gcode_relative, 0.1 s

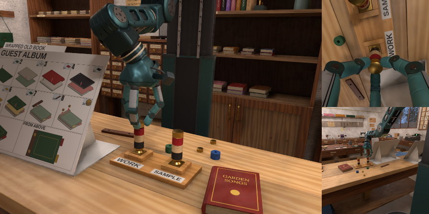R 525 -10 109, 0 -1 -100, 54 -84 1, 21, tips 0 -18 152, 16 9 152, -17 10 152. Base. Camera 1108 205 320, -93 -26 -27, -27 96 3

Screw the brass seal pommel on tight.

G91 G1 X0.1 Y-0.4 Z-0.6 A-0.1 B0.0 C-5.9 S6.4
